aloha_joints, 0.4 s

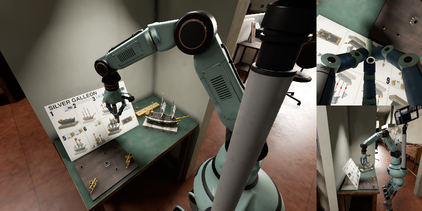R joints -25 25 91 -6 59 -59, 470 213 216, 0 -4 -100, 4 100 -4, 6, tips 0 -10 146, 11 6 147, -9 6 146. Torso joints 285. Base. Camera -75 465 705, 58 -56 -60, -67 -74 5
[-0.442, 0.434, 1.587, -0.103, 1.021, -1.035, 0.04, 0.000, -0.010, 0.146, 0.011, 0.006, 0.147, -0.009, 0.006, 0.146, 0.285, 0.000, 0.000, 0.000]

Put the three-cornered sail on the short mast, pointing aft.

[-0.264, 0.322, 1.636, -0.061, 1.069, -0.998, 0.00, 0.000, -0.002, 0.142, -0.001, -0.001, 0.140, 0.001, 0.000, 0.140, 0.285, 0.000, 0.000, 0.000]
